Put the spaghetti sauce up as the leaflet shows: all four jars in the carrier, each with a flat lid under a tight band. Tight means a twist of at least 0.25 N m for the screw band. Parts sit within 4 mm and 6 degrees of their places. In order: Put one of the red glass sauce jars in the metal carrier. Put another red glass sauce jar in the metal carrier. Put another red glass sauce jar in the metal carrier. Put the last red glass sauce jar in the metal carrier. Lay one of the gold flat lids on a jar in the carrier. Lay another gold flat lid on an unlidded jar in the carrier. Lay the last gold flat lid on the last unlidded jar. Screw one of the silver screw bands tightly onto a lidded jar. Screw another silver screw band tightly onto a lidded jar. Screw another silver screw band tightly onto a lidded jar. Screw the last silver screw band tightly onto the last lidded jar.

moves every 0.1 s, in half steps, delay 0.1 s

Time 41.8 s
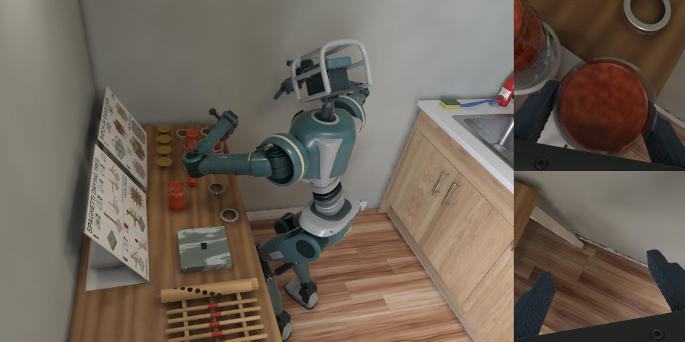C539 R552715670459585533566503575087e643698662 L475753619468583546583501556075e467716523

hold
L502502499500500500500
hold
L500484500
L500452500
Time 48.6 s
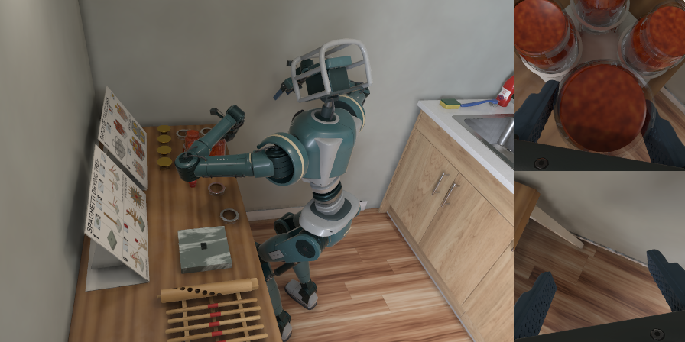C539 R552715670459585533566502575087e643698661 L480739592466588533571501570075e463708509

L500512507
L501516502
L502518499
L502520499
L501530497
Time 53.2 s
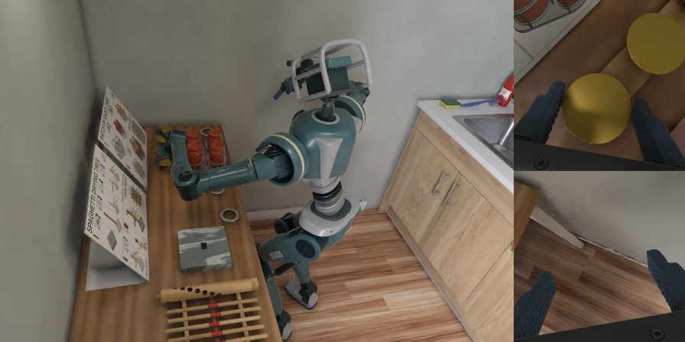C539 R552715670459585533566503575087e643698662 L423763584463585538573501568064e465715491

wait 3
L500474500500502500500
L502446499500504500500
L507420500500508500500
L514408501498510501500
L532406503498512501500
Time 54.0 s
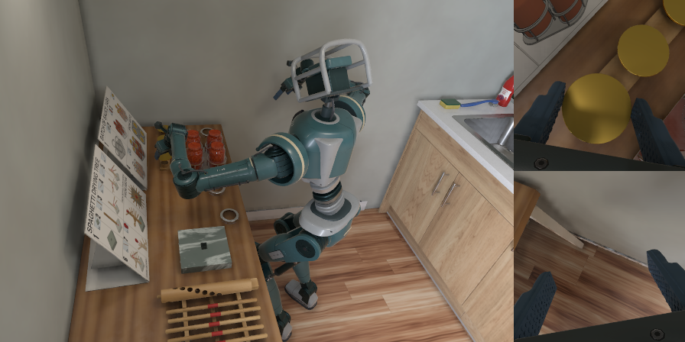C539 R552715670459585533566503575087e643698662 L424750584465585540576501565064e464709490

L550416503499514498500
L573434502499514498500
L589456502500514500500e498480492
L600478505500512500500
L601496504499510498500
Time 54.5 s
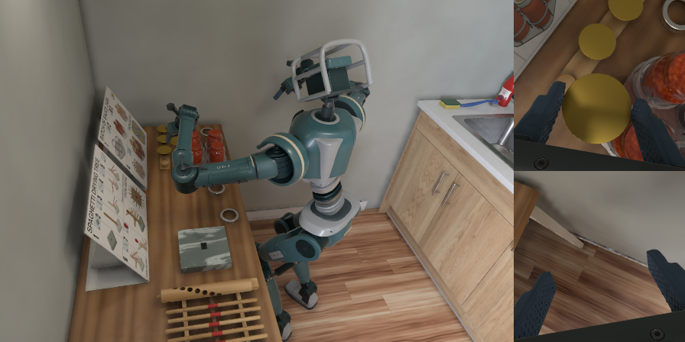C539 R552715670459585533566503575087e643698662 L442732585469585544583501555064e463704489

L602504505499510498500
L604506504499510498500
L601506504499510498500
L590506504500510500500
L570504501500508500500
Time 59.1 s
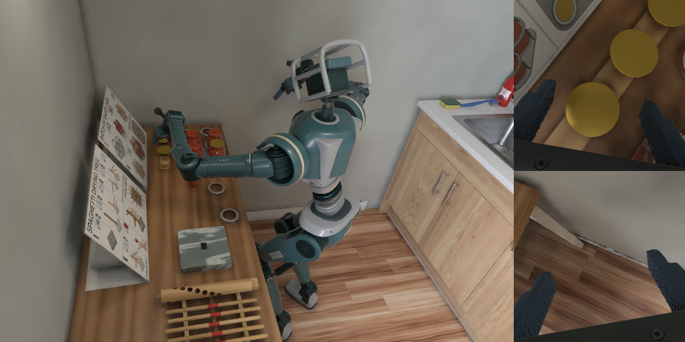C539 R552715670459585533566503575087e643698662 L418754607466583544580501560081e464712512

hold
hold
hold
L502518499
L503534498
L503536498499500498500
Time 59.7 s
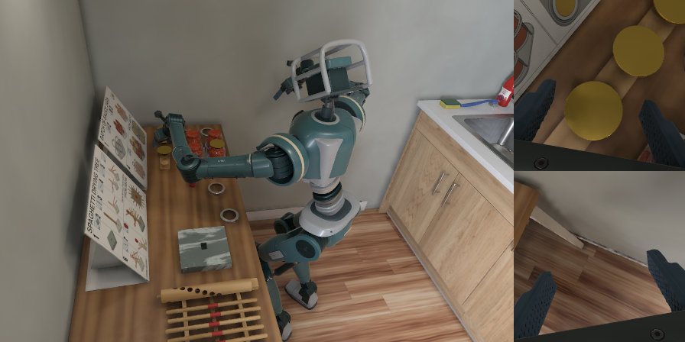C539 R552715670459585533566503575087e643698662 L418758607465583544579501561081e465714512

L502528499
L500516500
hold
hold
L500500500500500500480
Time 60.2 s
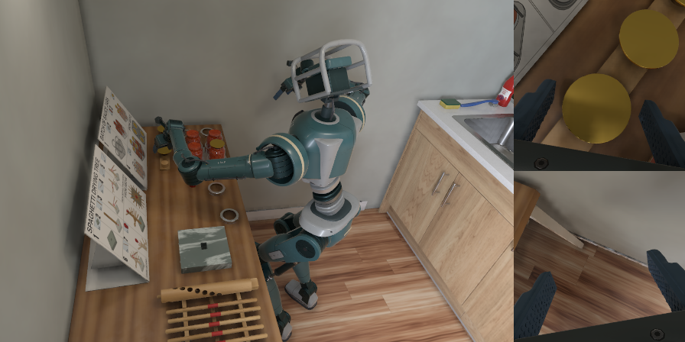C539 R552715670459585533566503575087e643698662 L419763606466583544579501561081e465716513

hold
hold
hold
hold
hold
L500472500500502500500
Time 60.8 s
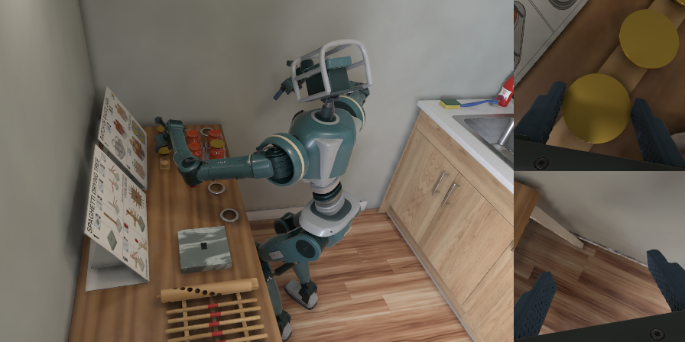C539 R552715670459585533566503575087e643698662 L419763606466583544579501561064e465716513

L503442501500504500500
L507416500500506500500
L517404502498510501500
L536404502498512501500
L559414505500512500500
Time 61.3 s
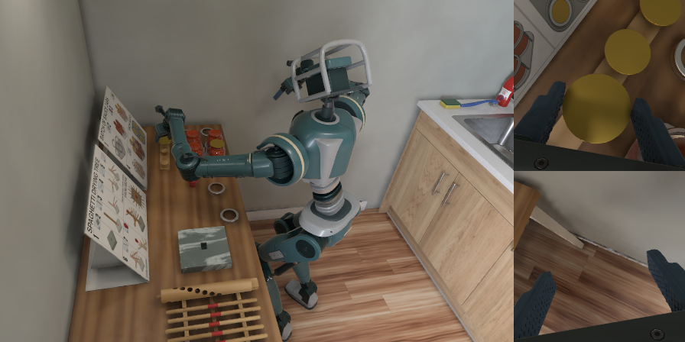C539 R552715670459585533566503575087e643698662 L422744607468583545583501556064e463707511

L580440507500512500500
L596462507500512500500
L604484509499510498500
L609496509499510498500
L612506509499510498500e502502511
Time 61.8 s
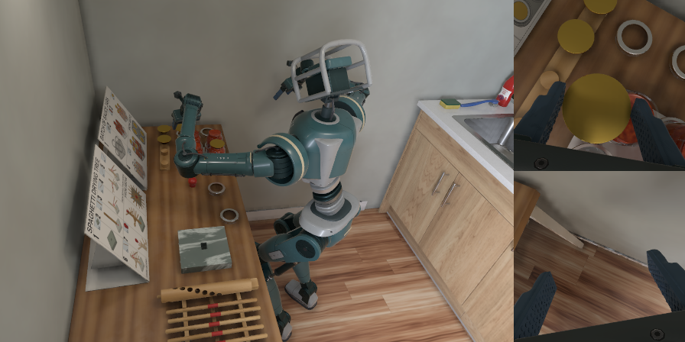C539 R552715670459585533566503575087e643698662 L443731609473583548588501548064e462705510

L609508509500508500500e503502517
L603506507500508500500
L596506507499508498500
L576504507499508498500
L551502505
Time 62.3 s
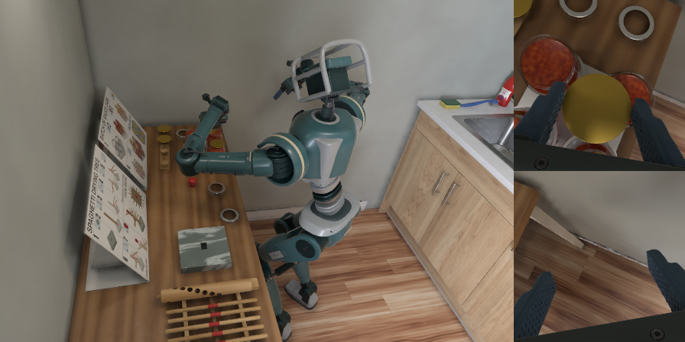C539 R552715670459585533566503575087e643698662 L474733611477583550592501540064e463706516

L526500501500502500500
hold
hold
hold
L492502518
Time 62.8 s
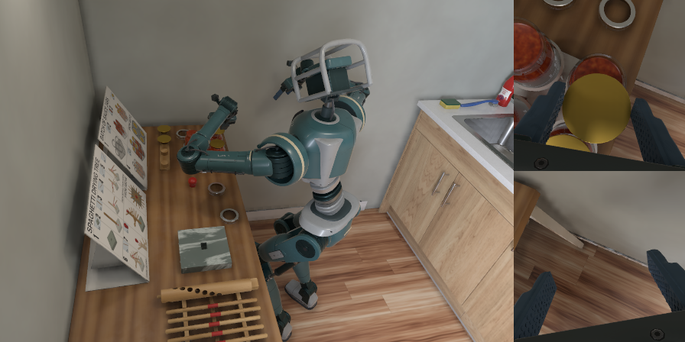C539 R552715670459585533566503575087e643698662 L478733612478583550592501539064e463707517

L483506535
L483510535
L489512525
L495516512502500499500
L499518503
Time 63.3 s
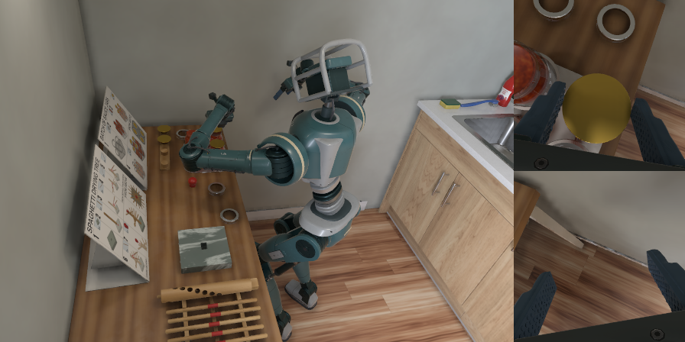C539 R552715670459585533566502575087e643698662 L475735619478584550592501539064e465707522

L498516501
L500514500
L500510500
hold
L500500500
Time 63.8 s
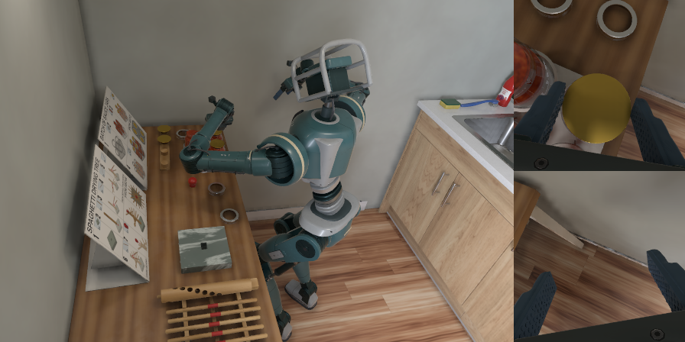C539 R552715670459585533566503575087e643698662 L475739619478583551592501539064e465709521

hold
L500500500500500500514
hold
hold
hold
L499496498
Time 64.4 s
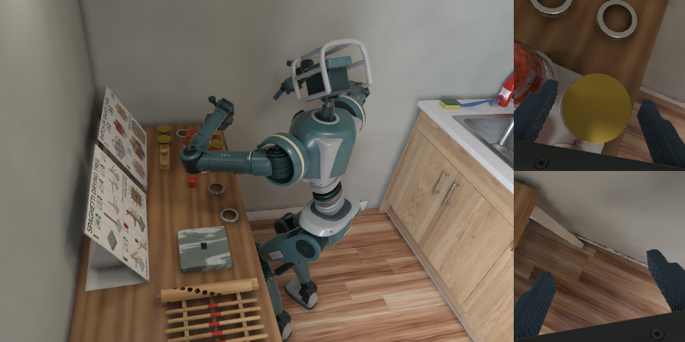C539 R552715670459585533566503575087e643698662 L475739619478583551592501539078e465709521

L496480493500498500500
L489462481500494500500
L474460455500488500503
L458470432500480500504
L451478420500478500500
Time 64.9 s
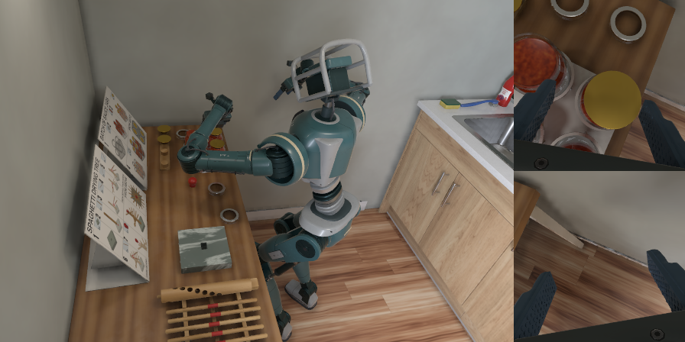C539 R552715670459585533566503575087e643698662 L470731610474583549588500547082e463706514

L448486414500476500500
L448490414500476500500
L448490414498478501503
L451492420498482501500e503484422
L456494424499482498500
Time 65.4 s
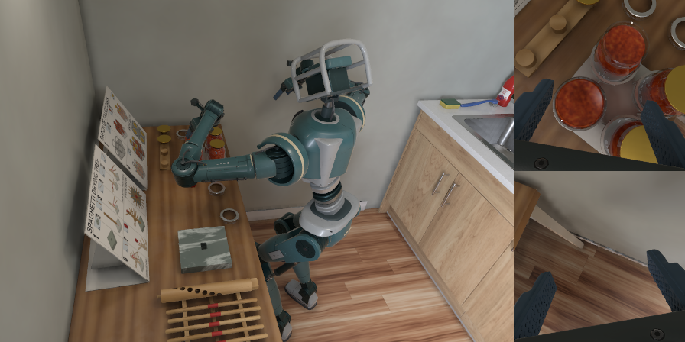C539 R552715670459585533566503575087e643698662 L456728587464583543577501564085e462703492

L466494441500486500500
L478496462500492500500
L487498482
hold
hold
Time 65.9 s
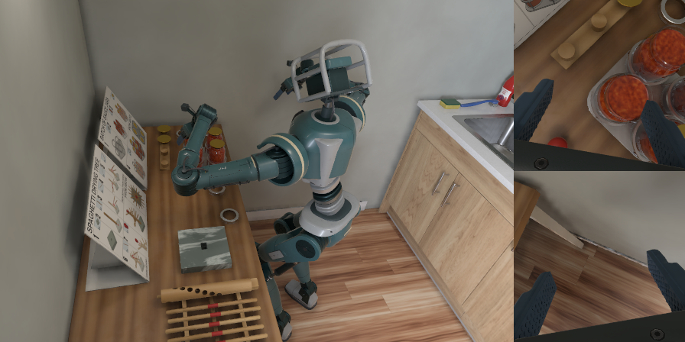C539 R552715670459585533566503575087e643698662 L451727577461583540572500569085e464702483

hold
B500500503
B500500510
B499500520
B499500531
B499500541
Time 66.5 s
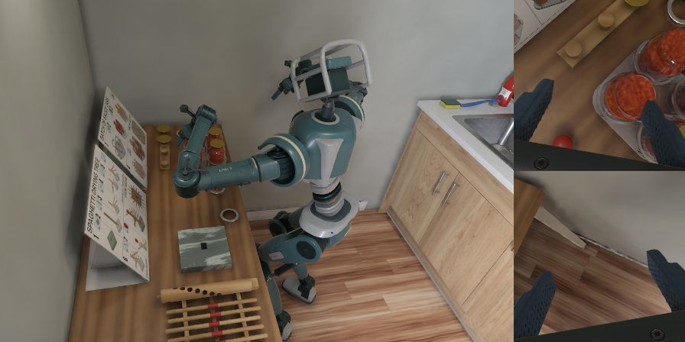C539 R548715669458585532564503577087e639698663 L450727573460583539570500571085e466702480

B499500551
B498500559
B498499566
B498499571
B498499574
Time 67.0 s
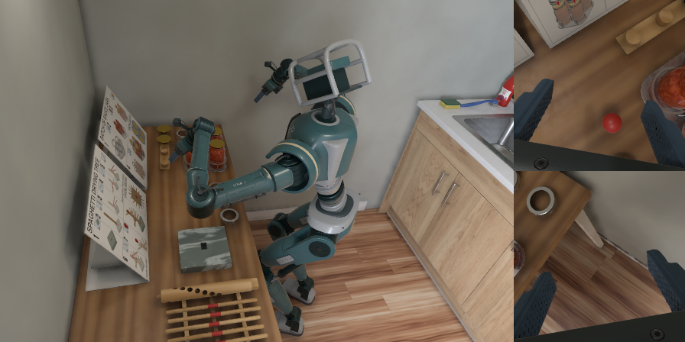C539 R521715657452585522545502589087e607698673 L446727541452583529552500585085e485702451

B498500578
B498500578
B498500578
B498499576
B498499572
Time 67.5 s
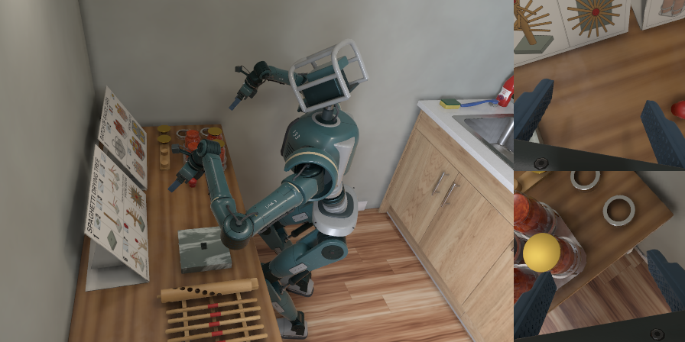C539 R490715632448585507517503599087e568698673 L453727500446583514525500597085e517702425

B498499568
B499500561
B499500554
B499500546
B499500536
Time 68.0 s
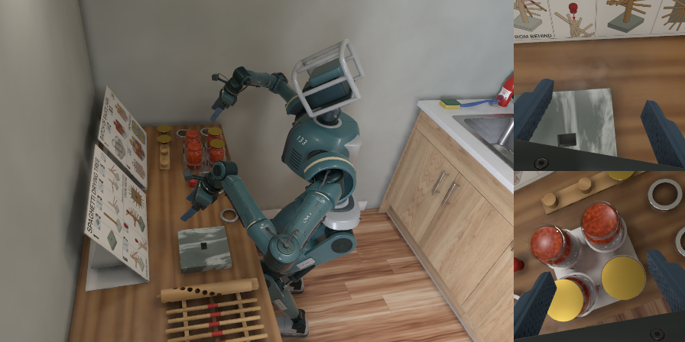C539 R472715607448585494493502600087e539698665 L466727470444583501502500600085e544702413

B499500525
B499500515
hold
hold
hold
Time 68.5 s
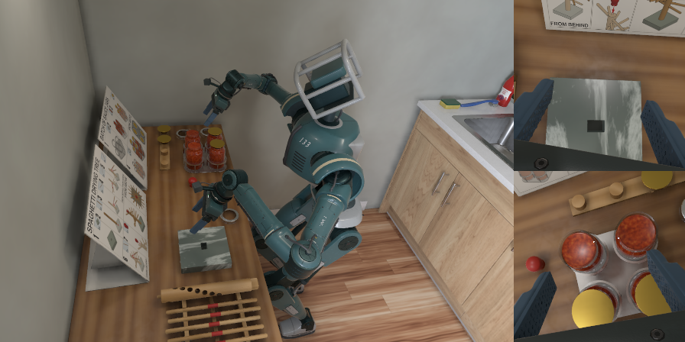C539 R468715599448585491486502599087e533698663 L472727462444583497495500600085e551702411

hold
hold
R481514511500504500500
R457528522500510500497
R436542533501514502500
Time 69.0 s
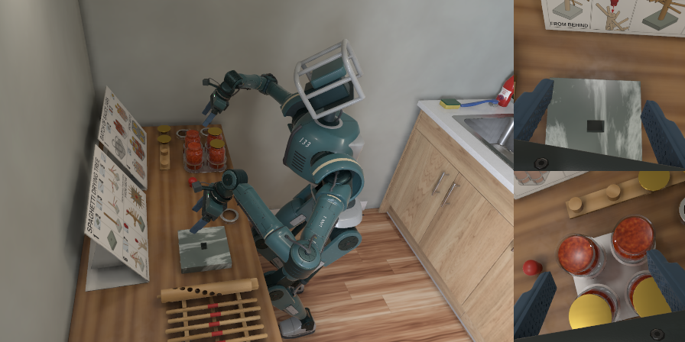C539 R463718602448585492490503599085e533699662 L472727462444583497495500600085e551702411

R422550541503518501500
R418554545503520501500
R417554544501520502500
R415554545502520503500
R417554544504520502497
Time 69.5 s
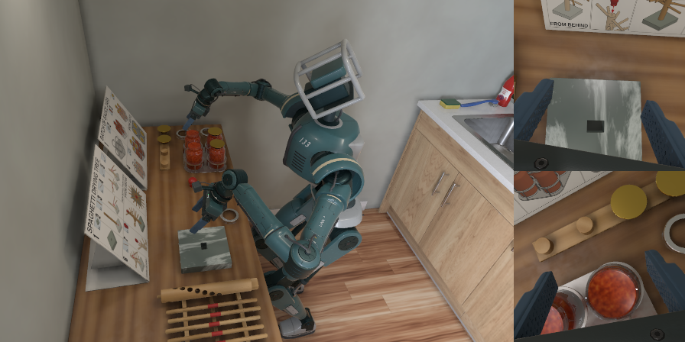C539 R443730612447585501505502600084e527704659 L472727462444583497495500600085e551702411

R415556545504522502500
R417554544502522503500
R421558543502522503500
R428558539501522502500
R447552528501516502500
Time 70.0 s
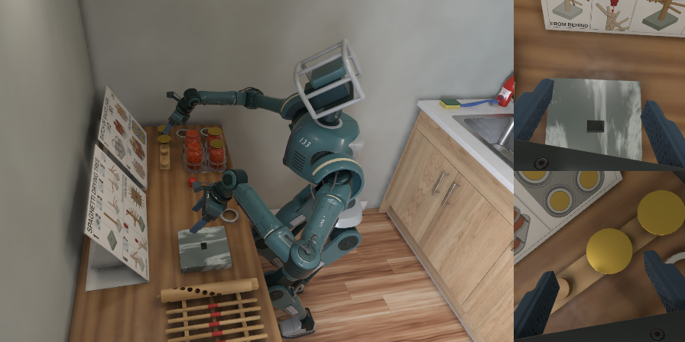C539 R419748625448584515527500596081e515713647 L472727462444583497495500600085e551702411

R468540516502510503500
R485524506
hold
R500500500500500500500
hold
R500502500
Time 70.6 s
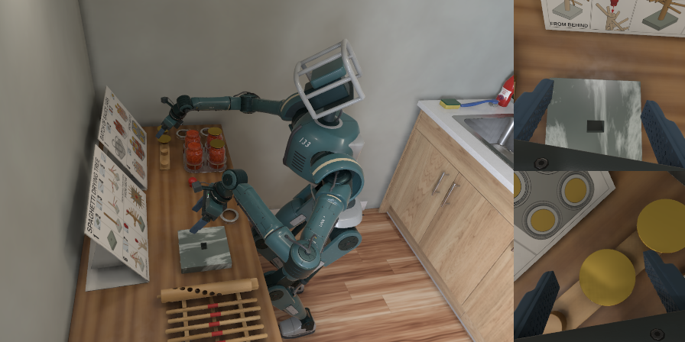C539 R415754627448584518532500595081e513715644 L472727462444583497495500600085e551702411

R499518503
R500538504498502501500
R500542504
R499532503
R500518500
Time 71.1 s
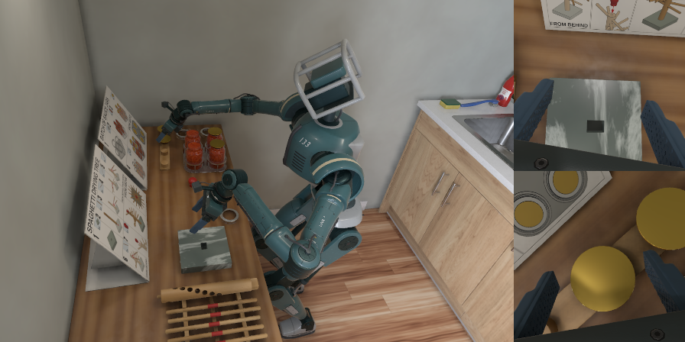C539 R415762628448584517533501595081e514718644 L472727462444583497495500600085e551702411

hold
R500500500
R500500500500500500479
hold
hold
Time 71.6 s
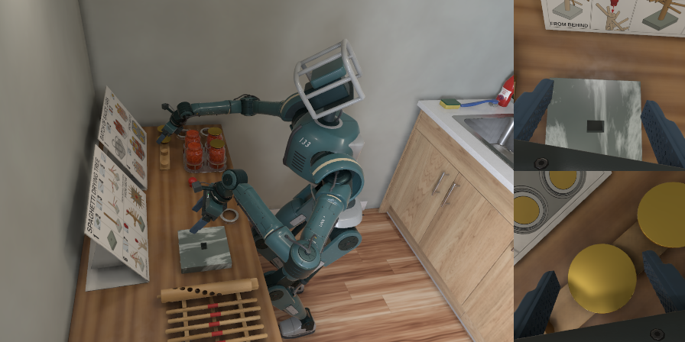C539 R415763628448584517533501595075e514718643 L472727462444583497495500600085e551702411

hold
hold
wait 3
R500474500500498500500
R502444496500494500500
R512418489500490500500
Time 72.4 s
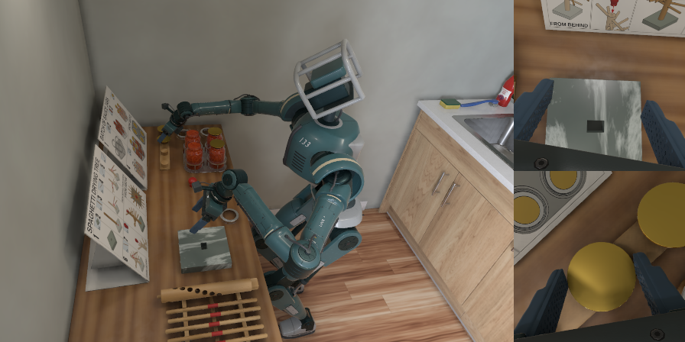C539 R415759627448584517531501595063e514716644 L471727462444583497495500600085e551702411

R525410479500486500500
R540416465500484500500
R556426454499484498500
R566446443499486498500
R574462436500486500500
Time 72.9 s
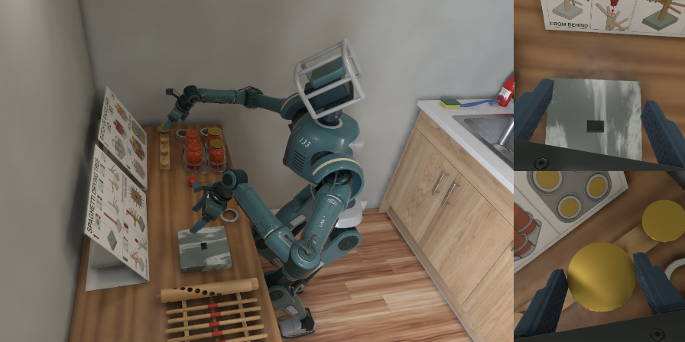C539 R425737619446584510518501598063e518710651 L472727462444583497495500600085e551702411

R579474433500486500500
R581480432499486498500
R581484432499486498500e511486512
R581488432499486498500e507488508
R581492432499486498500
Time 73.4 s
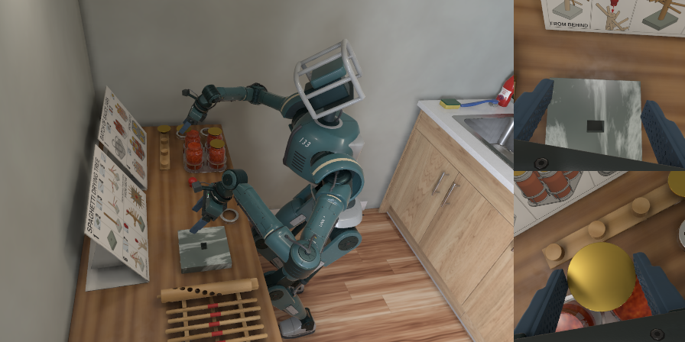C539 R447730601445583503505500600063e522707655 L472727462444583497495500600085e551702411

R576498435499486498500
R559510450499488498500
R538518466499492498500
R519514485
R506506494
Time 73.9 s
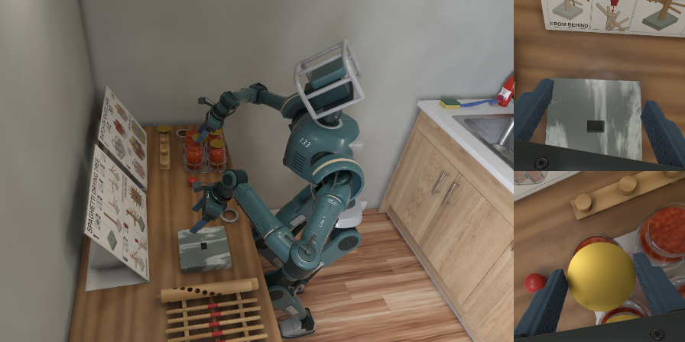C539 R463731588445584497495501600063e522708655 L472727462444583497495500600085e551702411

hold
hold
R481506499
R464510498
R466514497
